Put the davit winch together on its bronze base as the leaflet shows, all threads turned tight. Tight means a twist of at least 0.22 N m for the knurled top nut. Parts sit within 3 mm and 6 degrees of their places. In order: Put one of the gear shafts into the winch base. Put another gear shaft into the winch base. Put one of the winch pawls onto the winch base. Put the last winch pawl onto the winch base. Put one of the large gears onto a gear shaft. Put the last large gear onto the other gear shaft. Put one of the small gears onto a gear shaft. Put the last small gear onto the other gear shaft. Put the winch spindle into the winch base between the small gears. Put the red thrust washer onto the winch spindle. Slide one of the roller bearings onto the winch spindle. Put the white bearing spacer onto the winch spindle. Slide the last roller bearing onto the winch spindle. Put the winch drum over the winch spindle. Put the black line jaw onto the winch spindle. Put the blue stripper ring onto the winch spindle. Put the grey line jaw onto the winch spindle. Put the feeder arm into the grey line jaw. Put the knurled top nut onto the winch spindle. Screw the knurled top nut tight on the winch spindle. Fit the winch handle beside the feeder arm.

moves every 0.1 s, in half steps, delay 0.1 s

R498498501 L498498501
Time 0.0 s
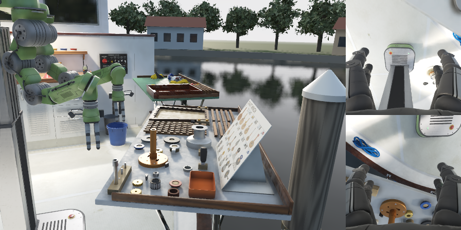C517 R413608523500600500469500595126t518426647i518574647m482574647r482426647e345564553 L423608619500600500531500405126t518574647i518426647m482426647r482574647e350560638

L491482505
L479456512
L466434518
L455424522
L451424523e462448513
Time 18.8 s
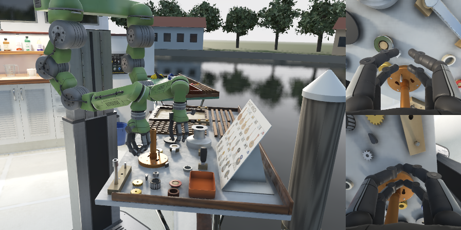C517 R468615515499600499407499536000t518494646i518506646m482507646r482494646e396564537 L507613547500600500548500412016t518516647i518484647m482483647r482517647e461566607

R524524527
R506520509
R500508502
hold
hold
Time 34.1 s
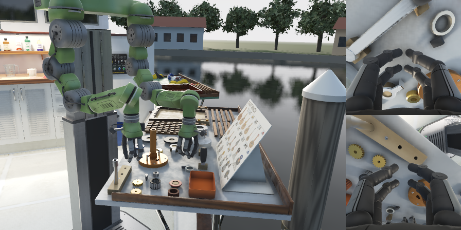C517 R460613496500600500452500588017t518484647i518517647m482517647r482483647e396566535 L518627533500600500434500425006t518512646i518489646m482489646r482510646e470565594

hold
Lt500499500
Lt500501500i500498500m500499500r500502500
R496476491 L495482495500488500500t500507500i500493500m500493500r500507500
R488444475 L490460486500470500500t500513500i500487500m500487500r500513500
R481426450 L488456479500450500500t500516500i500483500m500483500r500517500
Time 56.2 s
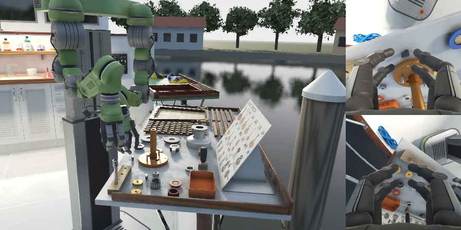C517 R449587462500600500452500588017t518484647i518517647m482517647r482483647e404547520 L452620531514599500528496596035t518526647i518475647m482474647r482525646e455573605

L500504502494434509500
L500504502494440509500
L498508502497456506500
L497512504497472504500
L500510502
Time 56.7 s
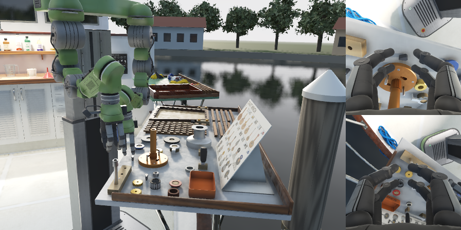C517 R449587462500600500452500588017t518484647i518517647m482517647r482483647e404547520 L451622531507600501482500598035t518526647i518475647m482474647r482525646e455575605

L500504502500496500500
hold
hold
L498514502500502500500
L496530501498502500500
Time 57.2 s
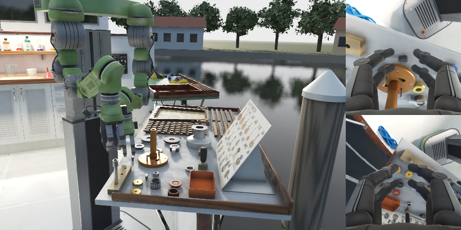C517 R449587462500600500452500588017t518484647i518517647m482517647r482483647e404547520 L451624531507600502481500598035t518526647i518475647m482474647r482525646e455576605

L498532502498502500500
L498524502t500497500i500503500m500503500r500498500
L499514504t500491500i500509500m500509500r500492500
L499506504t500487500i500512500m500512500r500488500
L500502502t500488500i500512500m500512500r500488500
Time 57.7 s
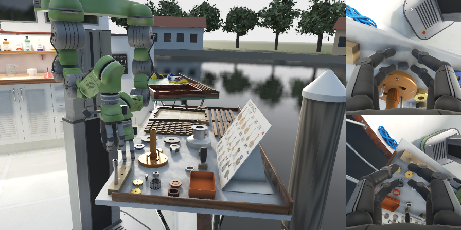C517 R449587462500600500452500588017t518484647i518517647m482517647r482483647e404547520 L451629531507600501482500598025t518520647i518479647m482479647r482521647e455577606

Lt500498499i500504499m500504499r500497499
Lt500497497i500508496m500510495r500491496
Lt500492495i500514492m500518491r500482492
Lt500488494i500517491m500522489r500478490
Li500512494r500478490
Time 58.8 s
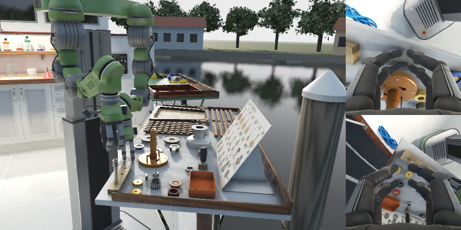C517 R449587462500600500452500588017t518484647i518517647m482517647r482483647e404547520 L451630531507600501482500598011t518515646i518488645m482483647r482519647e455577606

Lt500488495i500517492m500522490r500477490
L500494502500502500500i500511494r500478490
L502464502504514499500t500497499i500504498m500518493r500482493
L509438506509528498500t500505502i500494503m500507498r500493498
L540444514513548496500t500508502i500490504m500503499r500497499
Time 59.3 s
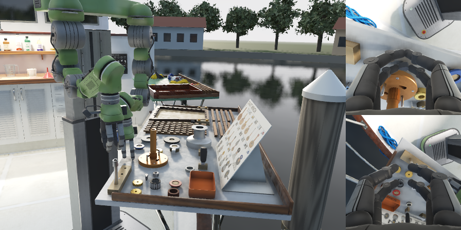C517 R449587462500600500452500588017t518484647i518517647m482517647r482483647e404547520 L451627531507600502485499599000t518508643i518496641m482484646r482518646e455577605

L571470523517566495500t500507502
L582494529521570498500t500498499i500502499m500512496r500488496
L575510526521562498500t500489496i500514493m500520491r500480491
L550520517513540498500t500488495i500517492m500522490r500478490e504488503
L523524508i500511495
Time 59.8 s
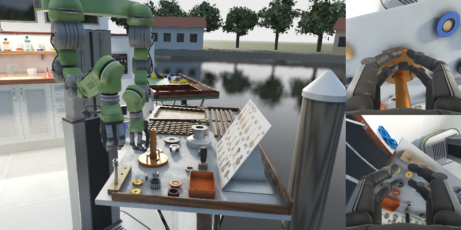C517 R449587462500600500452500588017t518484647i518517647m482517647r482483647e404547520 L468621536513598512539484590000t518508643i518495641m482483646r482518646e457571605

L505518505500504498500t500498499i500504499m500518493r500483493
Lt500505502i500494503m500507498r500493498
L498498502500500500500t500508503i500490504m500503499r500497499
hold
Lt500498499i500502499m500512496r500488496
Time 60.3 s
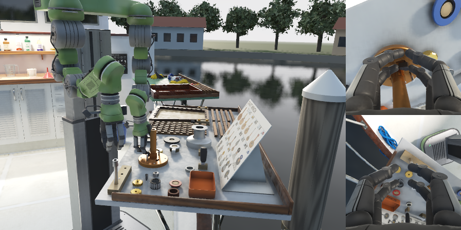C517 R449587462500600500452500588017t518484647i518517647m482517647r482483647e404547520 L470624537514598513543483589007t518513645i518490644m482482646r482518646e457571606

Lt500490495i500514493m500520491r500480492
Lt500488495i500517492m500522490r500478491
L500500502i500511495
L500504502t500498499i500503498m500517493r500482493
L500506500498500502500t500505502i500494503m500507498r500492498
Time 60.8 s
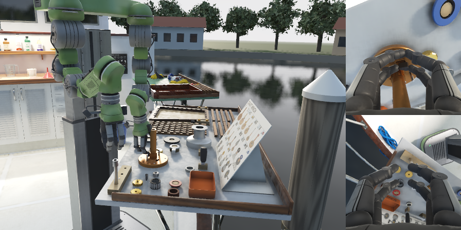C517 R449587462500600500452500588017t518484647i518517647m482517647r482483647e404547520 L470624537513598513543483589000t518508642i518496641m482484646r482518646e457571606

L500508500t500508503i500489504m500503499r500497499
L498506500i500491504
L496504497t500498499i500502499m500512496r500489496
L496504497493500503500t500489496i500514494m500520492r500480492
L500504502482500509500t500487495i500517492m500522490r500478490
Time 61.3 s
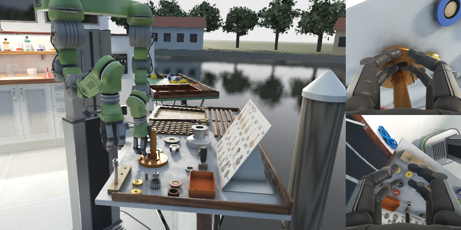C517 R449587462500600500452500588017t518484647i518517647m482517647r482483647e404547520 L470626536513598512543484589011t518514645i518488645m482483646r482518646e457572605

L502502509475500512500t500492497i500511495r500478491
L502502509480500509500t500498499i500504498m500517493r500482493
L501502508487500506500t500505502i500494503m500507498r500492498
Lt500508503i500490504m500503500r500497500
Lm500503499r500497499
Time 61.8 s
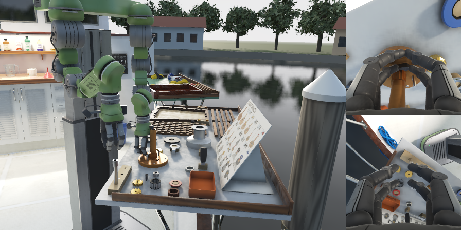C517 R449587462500600500452500588017t518484647i518517647m482517647r482483647e404547520 L470627537505600496543501590000t518510644i518494643m482483646r482518646e456574615

Lt500498499i500502499m500512496r500488496
Lt500491496i500514493m500520491r500480491
Lt500489495i500516492m500522490r500478490
Lt500498499i500504498m500514494r500486494
Lt500510503i500488504m500501499r500498499
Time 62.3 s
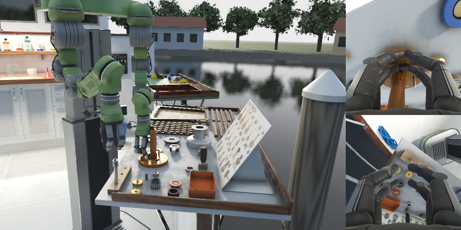C517 R449587462500600500452500588017t518484647i518517647m482517647r482483647e404547520 L470627537505600496543501590000t518508642i518496641m482484646r482517646e456574615

Lt500516504i500480506m500493501r500506501
Lt500515503i500481505m500492501r500507501
Li500489502m500493500r500507501
Li500493501m500497500r500503500
Lt500501500i500494501r500501500
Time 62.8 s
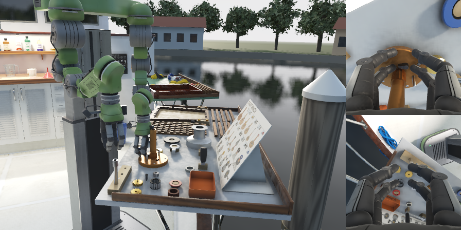C517 R449587462500600500452500588017t518484647i518517647m482517647r482483647e404547520 L470627537505600496544501590028t518524646i518480646m482476647r482524647e456574615

Lt500499500i500494501
Li500494501
hold
Li500495502
Li500495502
R503502507502496500500t500497500i500503500m500503500r500497500 L500494502
R516512521510480500500t500495500i500505500m500505500r500495500 L500468502
R532526538518460499500 L498438500i500499500
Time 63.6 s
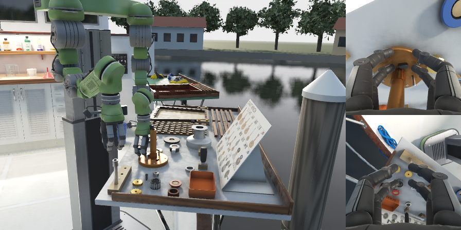C517 R451588463500600503447497585021t518481647i518519647m482519647r482481647e405547520 L470624537505600496543501590036t518524646i518472648m482475647r482525647e456574615

R545544553523446496500 L496410499500498500500i500503499
R552558562528438491500 L492398501500494500500
R553564565531436487500 L486392499500488500500i500503499
R555566567532436483500 L488396500500484500500i500502500
R555568567532438480500 L513408505500478502500
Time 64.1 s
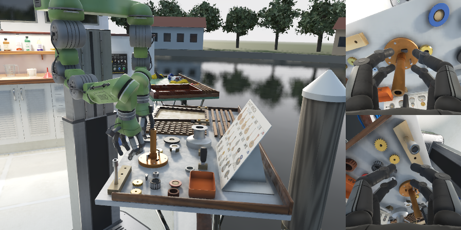C517 R463603479498596528411486543027t518479647i518522647m482521647r482478647e411548517 L468599536506600496537502593033t518524646i518475646m482475647r482525647e456565610

R553568565531440477500 L549428511500472502500
R548564558529444475500 L583458515500464502500
R542558550525454476500 L600486519498460502500
R527546531515470483500 L604508521498454500500
R512532514506486489500 L596524520498450500500
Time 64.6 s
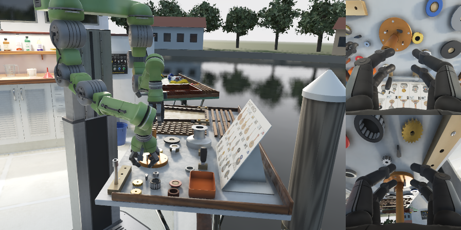C517 R475618493497587549400498498027t518479647i518522647m482522647r482478647e419553513 L488590540505600496505504600032t518524646i518476647m482475647r482525647e458559608

R501516504 L570554515498452500500
R498504502500500498500 L543580510498458500500
L519590506498474500500
L506580501
L498558502
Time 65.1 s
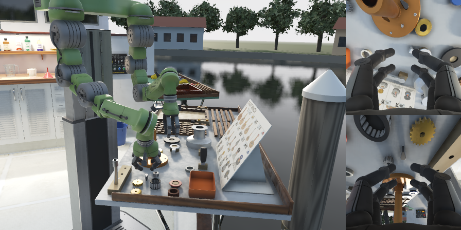C517 R475620494498587550400500496027t518479647i518522647m482522647r482478647e419554513 L499608542505600496476505597032t518524646i518476647m482475647r482525647e459573607

L498534502
L498514502
L498504502
hold
Le497456508
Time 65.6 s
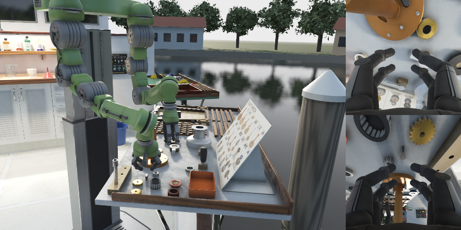C517 R475620494498587550400500496027t518479647i518522647m482522647r482478647e419554513 L499613542505600496476505597032t518524646i518476647m482475647r482525647e459575608

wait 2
R498518502t500501500i500499500m500499500r500501500
R498534502t500505499i500492498m500493498r500507498
R497538504t500502500i500498500m500498500r500502500
R500528502t500504499i500493498m500494498r500507498
R500516502t500501501i500499501m500500501r500500501
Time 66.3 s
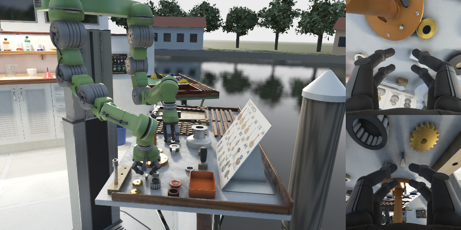C517 R475626494498586550400500496019t518482646i518517646m482518646r482482646e420556513 L499613542505600496476505597032t518524646i518476647m482475647r482525647e459575608

R500506500t500504501i500496501m500497501r500504501
Rt500504500i500497501m500498501r500503501
Rt500506500i500495500m500496500r500505500
Rt500506500i500494500m500495500r500506500
Rt500505500i500494500m500495500r500505500
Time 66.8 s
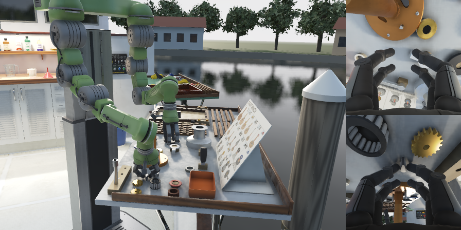C517 R475628494498587550400500496010t518487647i518513647m482514647r482487647e420557512 L499613542505600496476505597032t518524646i518476647m482475647r482525647e459575608

Rt500499499i500499499m500495500r500505500
Rt500499499m500495500r500506500
Rm500495500
Rm500495500
Rt500507497i500490496m500492496r500508495
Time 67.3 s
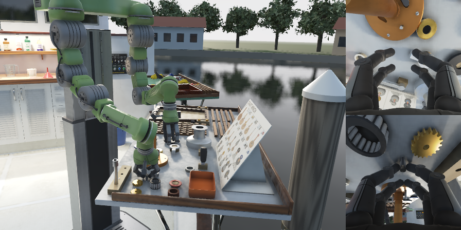C517 R475628494498587550400500496010t518487647i518513647m482508647r482494647e420557512 L499613542505600496476505597032t518524646i518476647m482475647r482525647e459575608

Rt500513494i500482492m500484491r500517490
Rt500517492i500476488m500479487r500522486
Ri500477489r500521488
Rt500515493i500478489m500480489
R497496504500504500500
R489482516500518500500
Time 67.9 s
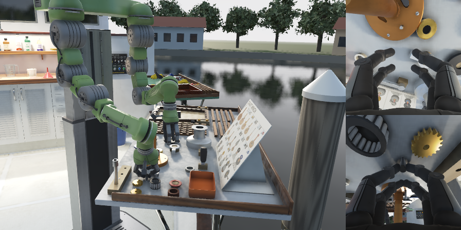C517 R475628494498587550400500496006t518489646i518511646m482506646r482495646e420557512 L499613542505600496476505597032t518524646i518476647m482475647r482525647e459575608

R480470529500532500500
R477482534500534500500
R482500529500526500500
R491508517
R497504506502504500500
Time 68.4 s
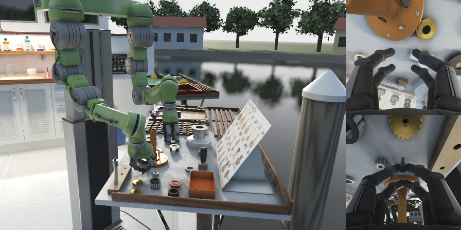C517 R471625500510587549402500519006t518489646i518511646m482506646r482495646e409561521 L499613542506600496476506597032t518524646i518476647m482475647r482525647e459575608

hold
hold
hold
hold
hold
